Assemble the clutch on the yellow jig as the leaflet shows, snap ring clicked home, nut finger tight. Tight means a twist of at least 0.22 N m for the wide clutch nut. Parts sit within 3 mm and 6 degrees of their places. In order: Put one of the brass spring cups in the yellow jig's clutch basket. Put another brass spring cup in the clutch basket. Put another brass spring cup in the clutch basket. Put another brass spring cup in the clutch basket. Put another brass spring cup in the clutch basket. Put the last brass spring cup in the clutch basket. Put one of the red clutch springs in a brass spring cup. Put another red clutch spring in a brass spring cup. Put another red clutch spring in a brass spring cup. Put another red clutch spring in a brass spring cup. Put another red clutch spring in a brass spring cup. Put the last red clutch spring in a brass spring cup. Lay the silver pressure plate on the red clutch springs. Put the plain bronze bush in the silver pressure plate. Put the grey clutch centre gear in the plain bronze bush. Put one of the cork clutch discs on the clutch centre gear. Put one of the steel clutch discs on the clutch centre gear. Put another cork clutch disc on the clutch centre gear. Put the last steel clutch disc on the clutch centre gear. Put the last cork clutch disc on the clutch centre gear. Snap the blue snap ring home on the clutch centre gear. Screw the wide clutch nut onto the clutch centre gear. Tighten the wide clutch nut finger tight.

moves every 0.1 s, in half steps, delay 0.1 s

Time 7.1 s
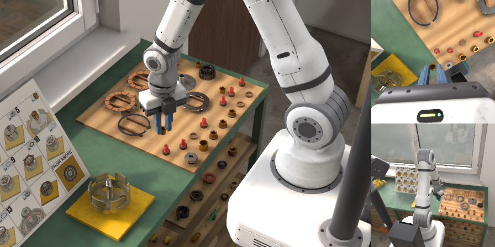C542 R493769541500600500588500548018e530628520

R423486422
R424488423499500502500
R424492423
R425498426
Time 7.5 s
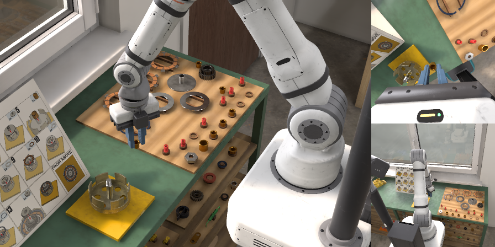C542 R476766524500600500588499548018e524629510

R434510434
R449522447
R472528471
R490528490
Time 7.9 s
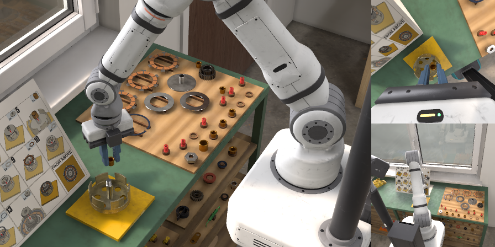C542 R464767511500600500588500548018e516634503

R498516499
R500506500
hold
hold
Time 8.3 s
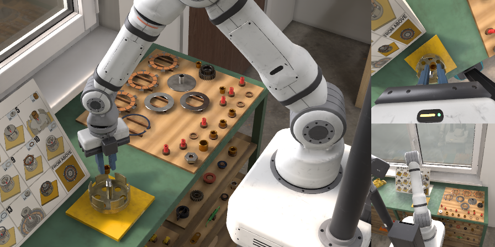C542 R461771509500600500588500548018e513636502

hold
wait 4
R493510495
R487520491502500501500
R490524490
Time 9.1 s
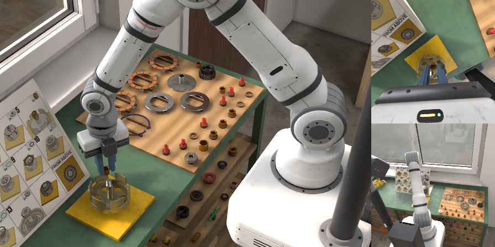C542 R461772509500600500588500548018e513637502

R496522495
R498512499499500502500
hold
hold
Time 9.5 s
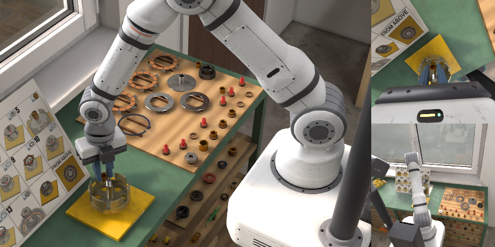C542 R459776507499600500588501548018e509640502

hold
hold
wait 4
R502520501
R502538501500498500500
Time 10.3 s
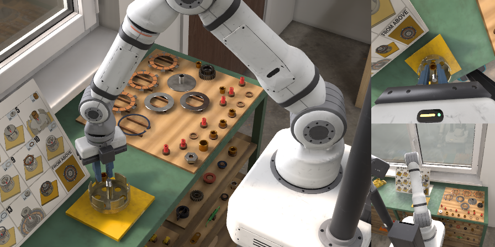C542 R459776507499600500588501548018e509640502

R500540500
R500530500
R501520498
R500514500
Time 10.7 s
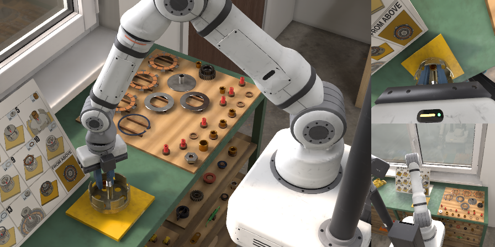C542 R459783507499600500587501549018e505645502

hold
R500502500
hold
hold
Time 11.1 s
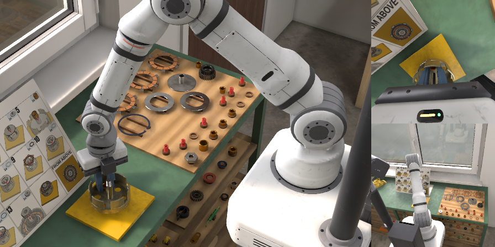C542 R459786507499600500587501549018e504646502

R500504500
R500510500500500500515
R500508500500500500506
hold
hold
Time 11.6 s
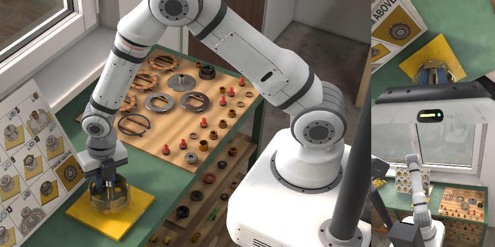C542 R459787507499600500587501549024e503647502

hold
hold
R500478500
R500450500
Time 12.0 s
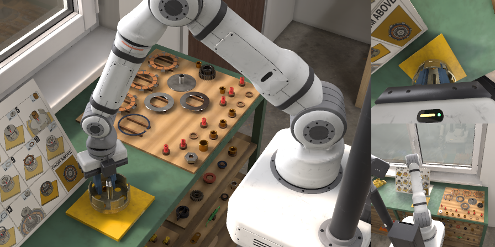C542 R459787507499600500587501549024e503647502

R502418501
R508406506500500500507
R535432530
R568472557
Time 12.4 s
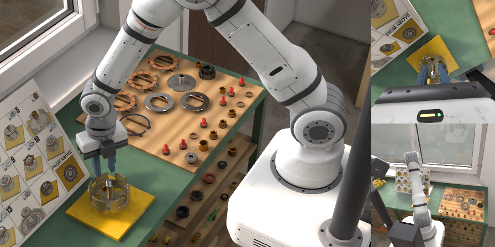C542 R460772508499600500587501549025e512637502

R583500573
R585510574
R586512572
R588512573
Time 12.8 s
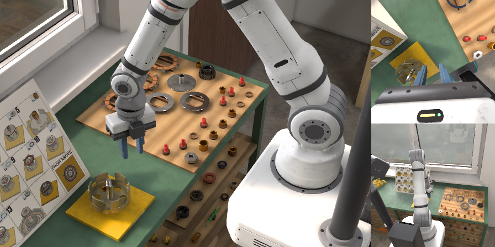C542 R478770523499600500587501549031e521631509

R588512573
R586512572
R585512574
R585514574
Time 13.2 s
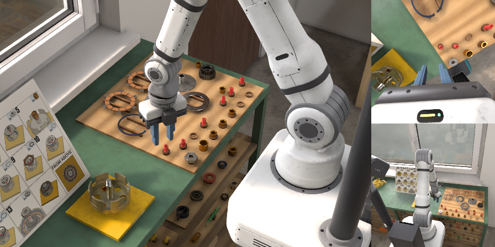C542 R496773539499600500587501549031e528629520

R587514575
R588514573
R586512572
R585514571
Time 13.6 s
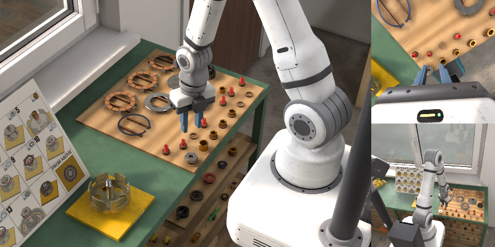C542 R513775553499600500587501549031e536629532

R571526562
R556538549
R529540528
R510534510
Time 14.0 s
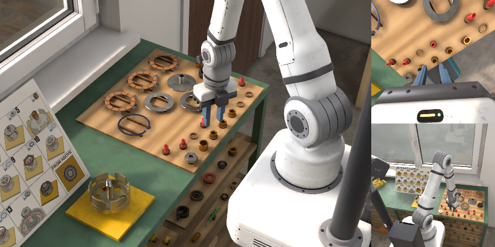C542 R529782566499600500587501549031e543633544

R502522501
hold
R500502500
hold
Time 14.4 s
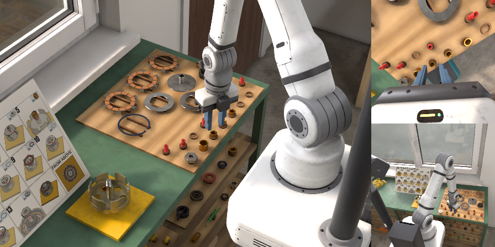C542 R530785567499600501587500549031e541637549

hold
hold
R498514499
R496528499
R496532499
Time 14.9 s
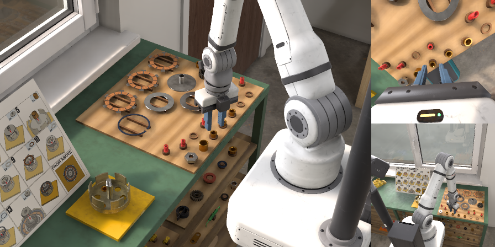C542 R529786567499600501587500549031e541638550

R498524499
R501514498
hold
hold
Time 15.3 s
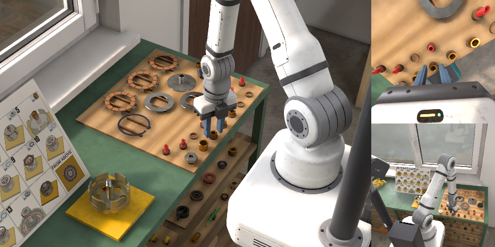C542 R529792566499600500587500549031e538642553

R500498500500500500480
hold
hold
hold
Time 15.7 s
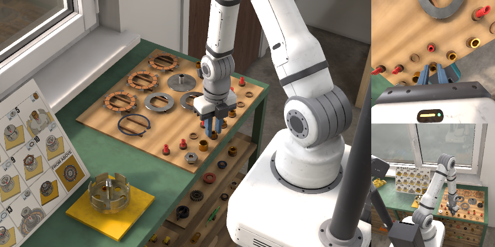C542 R529792567499600501587500549020e538642553

hold
hold
R500500500500500500492
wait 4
R500478500
R497456498
R480442476
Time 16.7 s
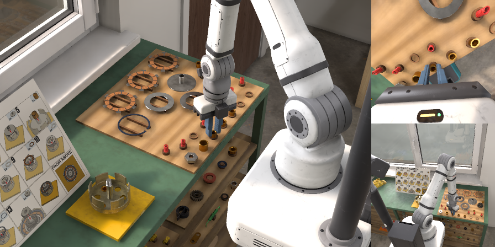C542 R529790567499600500587500549018e538641552

R458442451
R440454432
R433468421
R431478418
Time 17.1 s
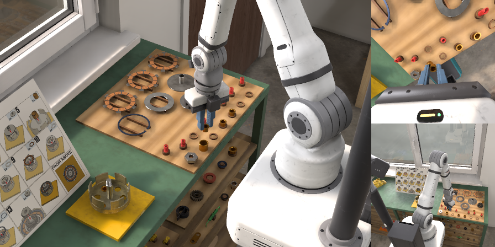C542 R521779558500600501587500549018e538631538

R429478416
R426478417
R426478417
R427478415
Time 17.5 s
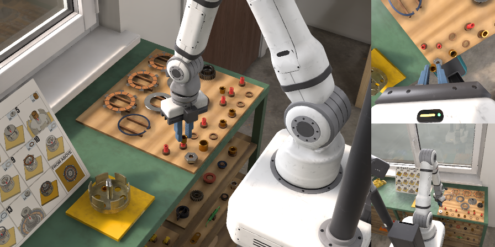C542 R506774540500600501587500549018e532628523

R429478416
R428478418
R426480417
R425484416
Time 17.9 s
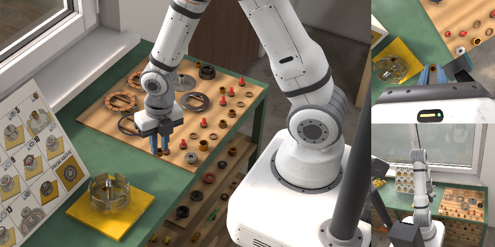C542 R491769523499600501587500549018e528627510

R426488414
R426494417
R430502419
R444526437
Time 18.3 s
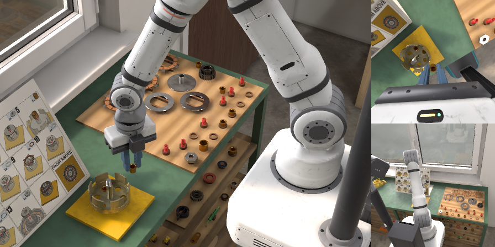C542 R475766505499600501587500549018e523629499

R464548458
R482550480
R493536495
R500518500
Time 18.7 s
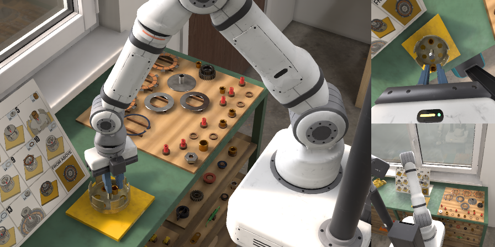C542 R466774495499600500587501549018e514636494

hold
hold
R502500501
R502504501
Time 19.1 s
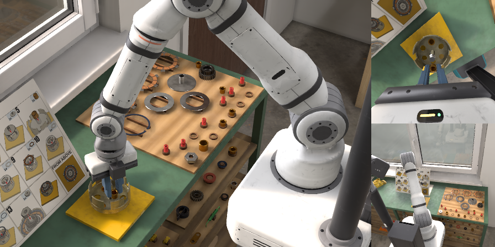C542 R466776495499600500587501549018e512637494

R500520500
R501536498
R501538498
R500530500502500501500
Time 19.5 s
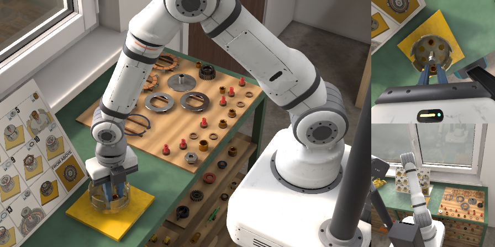C542 R466782495499600500587501549018e509640494

R500520500
R500514500
R500508500
hold
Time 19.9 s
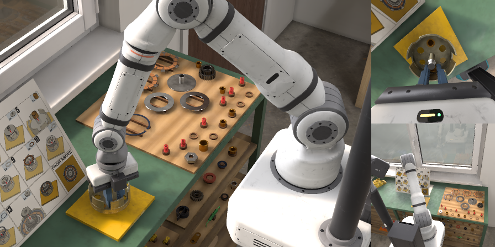C542 R466786495499600501587501549018e506643494

hold
R500504500
R500510500500500500514
R500508500500500500506
hold
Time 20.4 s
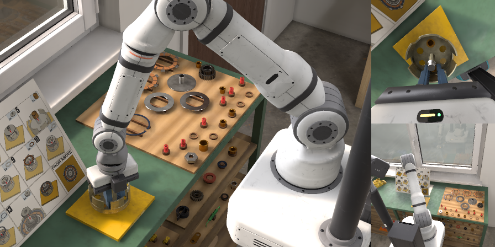C542 R466787495499600501587501549018e505644494

hold
hold
hold
R500478500
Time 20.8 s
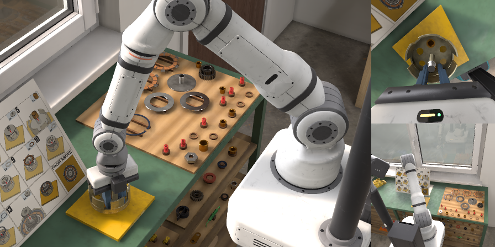C542 R466787495499600501587501549024e505644494

R500454500
R500424500
R505410506500498500507
R527430531498490499500
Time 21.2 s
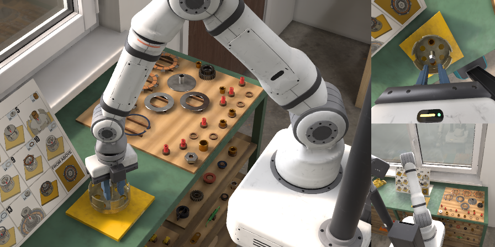C542 R466776495498600501587501549024e511638494

R550464557500480497500
R564492576501474498500
R568504581500470500500
R571508584500470500500
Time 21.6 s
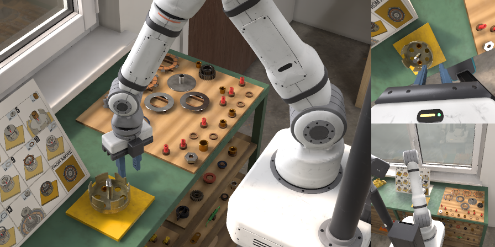C542 R477769507499600500579501562031e522630500

R571508584500470500500
R571510584501470498500
R571510584501470498500
R569510582500470500500
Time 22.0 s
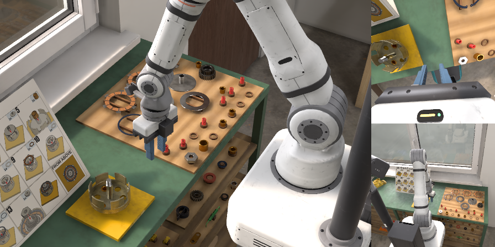C542 R490771523499600500565501576031e527628511

R571510584500470500500
R571510584503470500500
R571512584503470500500
R569512582501470498500
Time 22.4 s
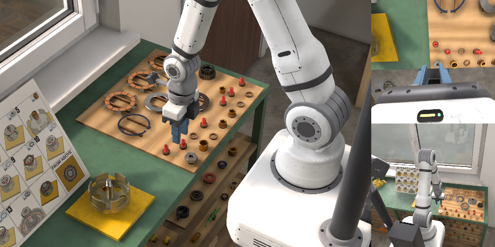C542 R507773543499600500544501590031e533627523

R571510584500470500500
R570510585502470501500
R570512585503470500500
R570512585501470498500
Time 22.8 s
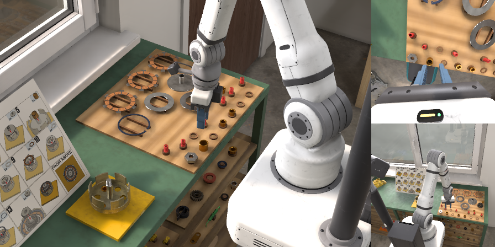C542 R521775558498600500526501597031e541629536

R568514581501472498500
R557524569501476498500
R542536551501482498500
R522540528
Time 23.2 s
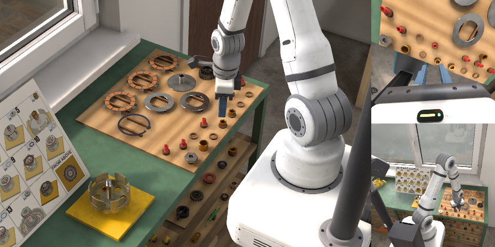C542 R536779576499600500504500600031e549633548

R508534510502498501500
R502520501
hold
hold
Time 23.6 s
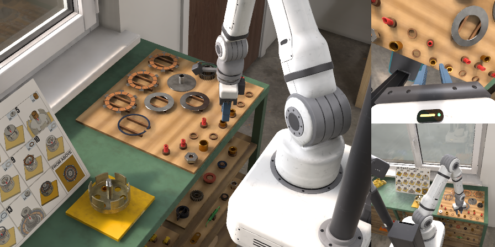C542 R538785578499600500502500600031e549638555

R498500499
hold
R500500500
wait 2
R498514499
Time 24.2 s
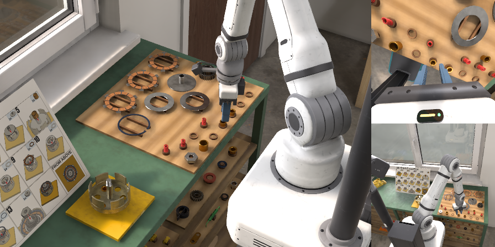C542 R537785578499600500502500600031e549638555

R497530500
R497532500
R500524500
R500512500
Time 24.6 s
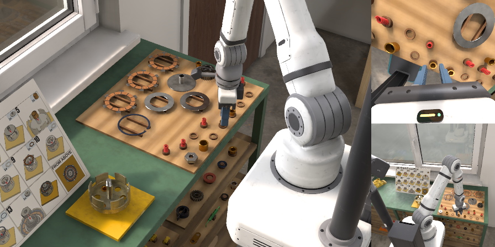C542 R537790578499600500502500600031e547642558

hold
hold
R500500500500498500480
hold
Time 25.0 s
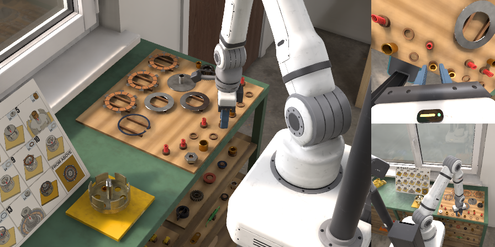C542 R537792578499600500502500600031e546643560

hold
hold
hold
hold
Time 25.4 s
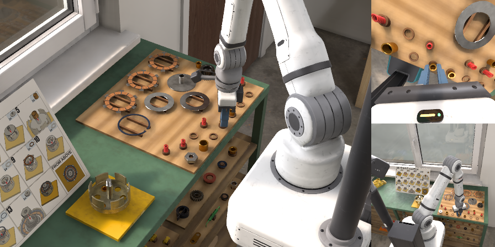C542 R537792578499600500501500600018e546643560

hold
R500498500500500500492
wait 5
R500480500
R498458496
